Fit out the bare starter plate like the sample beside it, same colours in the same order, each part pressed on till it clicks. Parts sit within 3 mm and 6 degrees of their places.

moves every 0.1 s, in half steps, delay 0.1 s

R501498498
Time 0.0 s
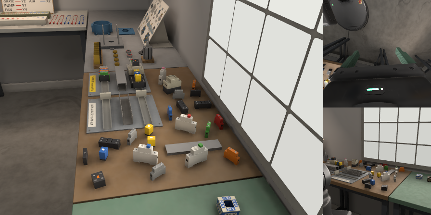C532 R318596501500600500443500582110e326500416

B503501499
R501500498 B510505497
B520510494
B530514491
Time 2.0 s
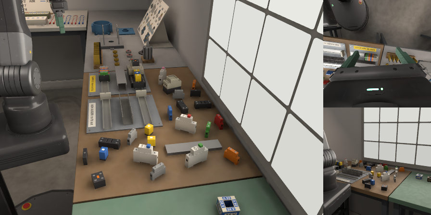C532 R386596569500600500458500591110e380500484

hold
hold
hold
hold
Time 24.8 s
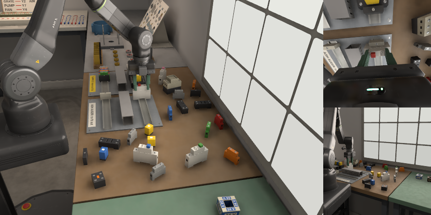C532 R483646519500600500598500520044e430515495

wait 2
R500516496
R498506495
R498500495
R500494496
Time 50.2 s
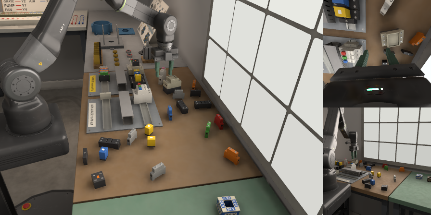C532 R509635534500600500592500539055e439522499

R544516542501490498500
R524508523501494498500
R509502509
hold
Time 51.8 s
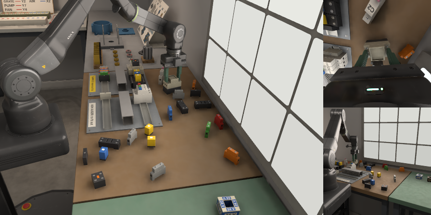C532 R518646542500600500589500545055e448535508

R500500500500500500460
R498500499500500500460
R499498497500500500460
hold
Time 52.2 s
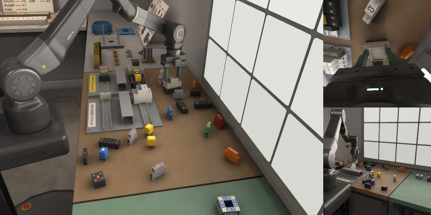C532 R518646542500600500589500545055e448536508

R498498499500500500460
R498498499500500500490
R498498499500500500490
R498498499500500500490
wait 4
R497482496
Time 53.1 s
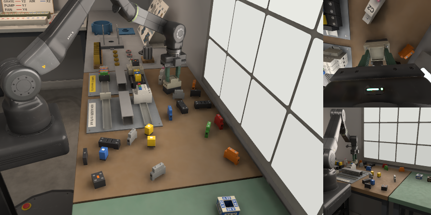C532 R518646542500600500589500545042e448536508

R495464493
R484442479500504500500
R469428463500508500500
R460428446501510498500
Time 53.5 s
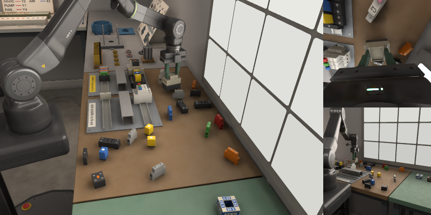C532 R516639540500600500590500544042e446531505

R453436437500510500500
R449446432500512500500
R445452430500514500500
R443458427499514502500
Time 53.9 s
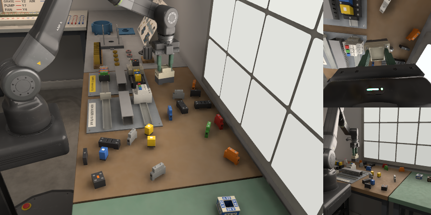C532 R506625527501600500593499536042e434517494

R441464426499514502500
R439476425500514500500
R441490426500514500500
R452522438500512500500
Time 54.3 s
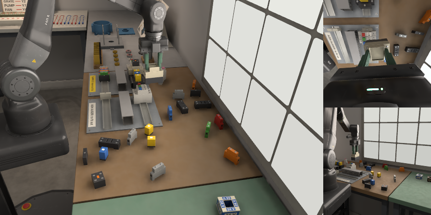C532 R494618511501600500597499526042e422507482

R468556457500508500500
R482578478
R494580495
R498564499
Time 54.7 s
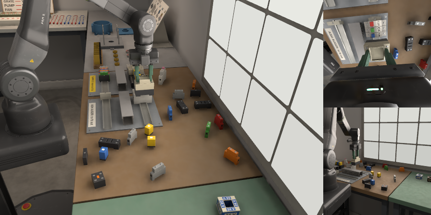C532 R486629501500600500598499520042e422507480

R498542499
R498518499
hold
hold
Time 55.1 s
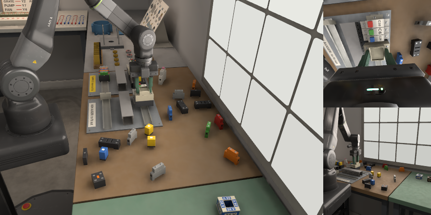C532 R486640501500600500598500520042e428510484

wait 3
R498504504
R496510507
R496510507
R497510501
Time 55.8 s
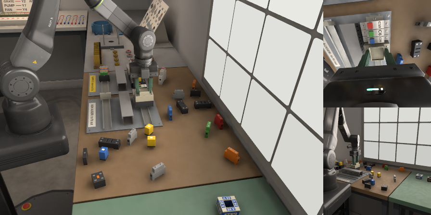C532 R486641502500600500598500520042e429511485

R496512498
R499514497
R498518499
R498524499
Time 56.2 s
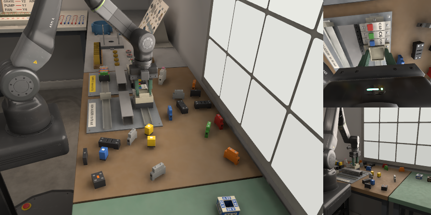C532 R486643503500600500598500520042e430512486

R497524496
hold
R497514496
R497504496
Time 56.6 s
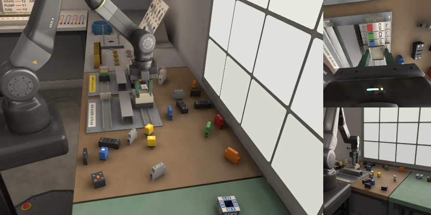C532 R486644503500600500598500520042e431512487

R497498496
R497492496
R497490496
hold
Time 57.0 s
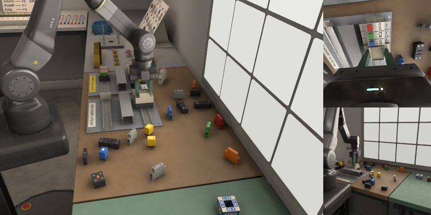C532 R486644503500600500598500520042e430512486

hold
R497492496500502500510
R497492496500502500507
hold
hold
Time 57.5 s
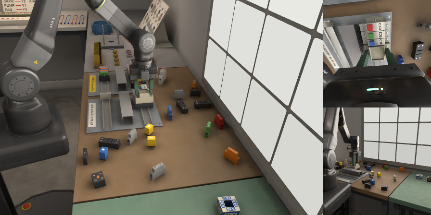C532 R486643502500600500598500520052e430512486

R500490500
R499472497
R489462477500502500500
R475464443500508500500
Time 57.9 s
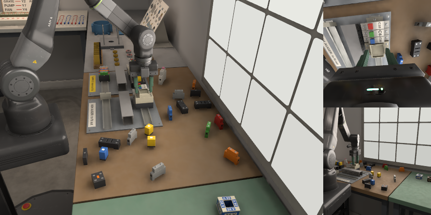C532 R485639502500600500598500519049e428510485

R465476418500514500500
R460490406500516500500
R457504403500516500535
R457510403497516501500
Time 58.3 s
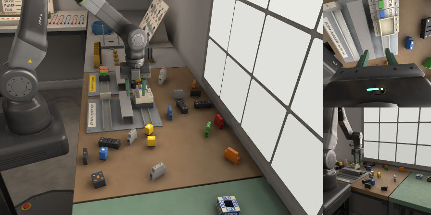C532 R478635483500600501600500509049e420505475

R457512403497514501500
R459516404500514500500
R459522404500516500500
R459526404498516499500
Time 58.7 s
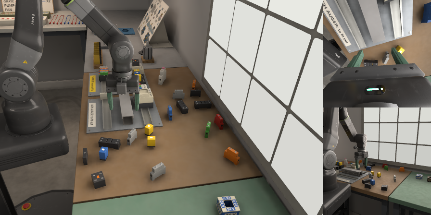C532 R469638462500600501600500497084e417503466

R460532409498514499500
R462538414497514501500
R471540432497510501500
R483538458500506500500
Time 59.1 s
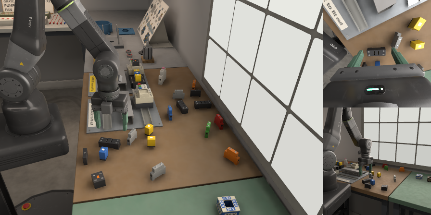C532 R460646442500600500599500486084e422504458

R490528479500504500500
hold
R498502499
hold
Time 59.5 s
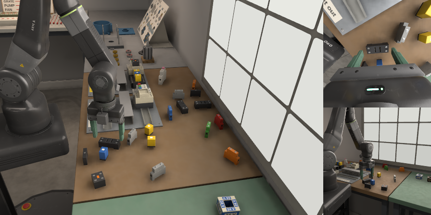C532 R458651438500600500599500484084e428506455

hold
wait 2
R501500503
hold
hold
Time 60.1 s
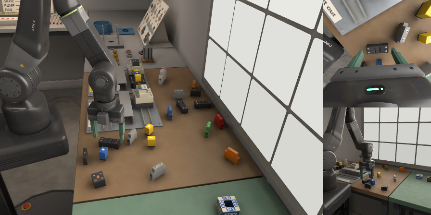C532 R459651438500600500599500484084e428506455

hold
R499518502
R499536502
R500534500
R500522500
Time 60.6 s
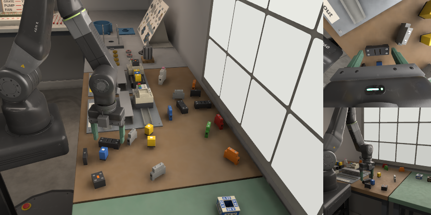C532 R459655438500600500599500484084e433509455

R497510501
hold
hold
R500500500500500500460
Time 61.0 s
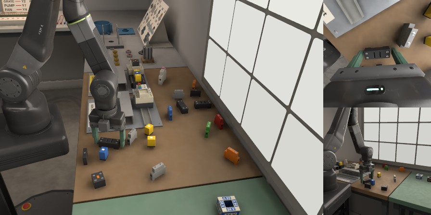C532 R459658438500600500599500484084e437511455

R500500500500500500460
R498500499500500500460
R497498501498500499460
R497498501498500499490
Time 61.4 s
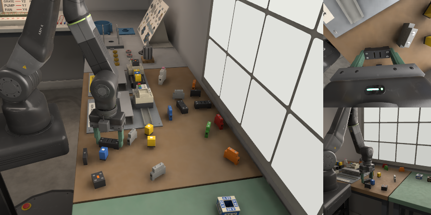C532 R459658438500600500599500484071e437511455

R499500502500500500490
R500500500500500500490
R500500500500500500500
hold
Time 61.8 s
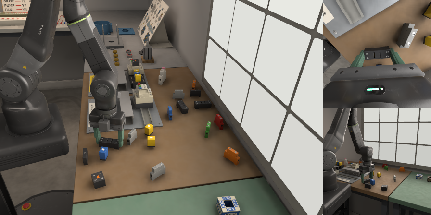C532 R459658438500600500599500484071e437511455

hold
hold
R497480501
R500456504
R509436522500496500500
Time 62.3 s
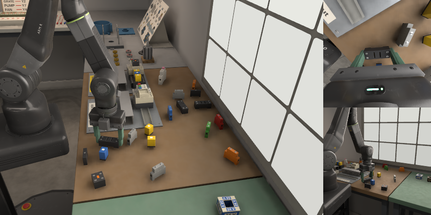C532 R459655438500600500599500484071e435510455

R522426542500490500500
R532434565500486500500
R541450583500484500500
R549466591500484500500
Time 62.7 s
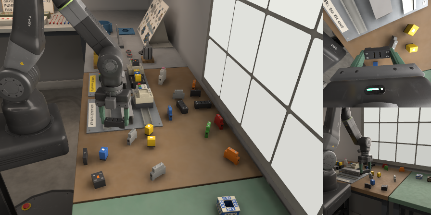C532 R465641449500600499600500492071e420503460

R549478594502482501500
R550490596502482501500
R550500596503482499500
R551512595503482499500
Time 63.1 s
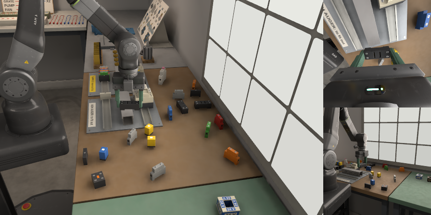C532 R476637470500600499600500505071e420504468

R549524591501482498500
R542544581500484500500
R532560565500488500500
R520560537503494499500
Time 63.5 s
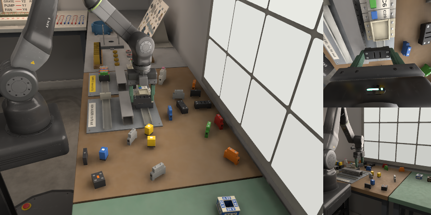C532 R486644490500600499598501518071e430510479

R507546513503498499500
R498524499
R496508498
hold
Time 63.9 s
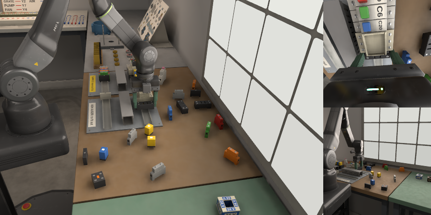C532 R488652493500600500598500520071e438516485

hold
hold
hold
R499498497
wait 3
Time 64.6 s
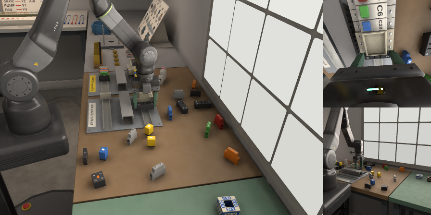C532 R488652493500600500598500520071e438516485

R496506503
R495512506
R497514505
R499512502
